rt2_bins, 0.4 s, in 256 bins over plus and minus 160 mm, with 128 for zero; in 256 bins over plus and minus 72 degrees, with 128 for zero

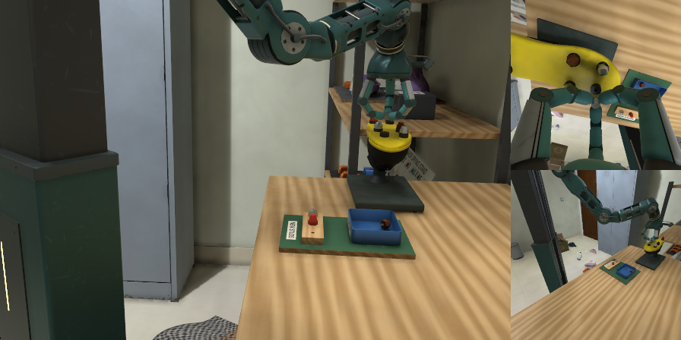R 621 -106 1019, 2 -1 -100, -91 -41 -2, 12, tips 0 -14 135, 12 7 136, -12 7 135. Base. Camera -434 -690 1207, 71 66 -25, 68 -73 1

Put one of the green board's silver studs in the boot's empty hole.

0 128 128 126 129 130 128 255 128 128 128 128 128 128 128 128 128 128 128 128
